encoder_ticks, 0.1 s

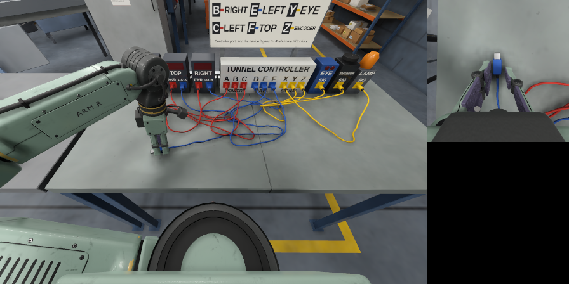R joints -93 110 73 128 -111 -97 -144, 533 170 28, -5 13 -99, 96 28 -1, 28. Torso joints 565. Base. Head 0 52. Camera 232 0 428, 62 0 -78, 0 -100 0
992,3294,2879,3508,781,941,406,28,565,0,0,2048,2048,2636

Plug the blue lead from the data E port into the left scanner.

992,3288,2886,3514,790,947,403,28,565,0,0,2048,2049,2635
